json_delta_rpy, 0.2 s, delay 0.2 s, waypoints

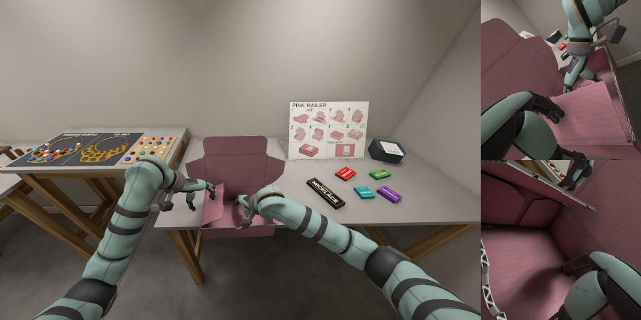R 513 -18 14, -1 10 -99, 89 46 4, 81, tips 13 -7 102, 18 89 104, 4 90 105. L 496 113 109, -4 -9 -100, -61 79 -4, 55, tips 13 -6 104, 18 -74 105, 4 -73 105. Base. Camera 169 -1 545, 78 -2 -62, -2 -100 0

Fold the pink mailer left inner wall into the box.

{"right": {"position": {"x": -0.9, "y": -1.0, "z": -8.2}, "rotation": {"roll": 0.7, "pitch": 1.2, "yaw": -0.2}, "grip": 0.86, "thumb": {"thumb_x": -1.2, "thumb_y": 2.0, "thumb_z": 0.2}, "index": {"index_x": -0.4, "index_y": -0.6, "index_z": 0.4}, "middle": {"middle_x": 0.0, "middle_y": -7.2, "middle_z": 1.2}}, "left": {"position": {"x": 5.2, "y": 5.1, "z": -9.0}, "rotation": {"roll": -6.8, "pitch": -10.0, "yaw": -17.6}, "thumb": {"thumb_x": 0.6, "thumb_y": -0.2, "thumb_z": 0.0}, "index": {"index_x": 0.8, "index_y": 0.7, "index_z": 0.0}, "middle": {"middle_x": 0.0, "middle_y": 0.2, "middle_z": 0.0}}, "base": {"forward": -0.4, "left": 0.0, "turn_left": 0.0}}
